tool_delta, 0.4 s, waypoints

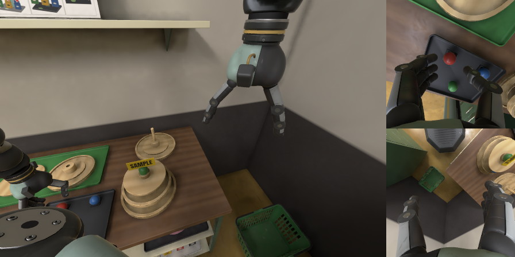R 107 168 256, 0 100 0, -91 0 41, 126, tips 0 -75 145, 23 74 147, 0 74 147, -23 74 147. L -524 520 257, -1 100 1, 81 0 58, 51, tips 0 35 145, 23 -34 147, 0 -34 147, -23 -34 147. Base. Camera 606, 0 60 80, 100 0 0

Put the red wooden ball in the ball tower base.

R500500500500500500500 L498501554499499501499t500499500i500500500m500500500r500500500 B500500500
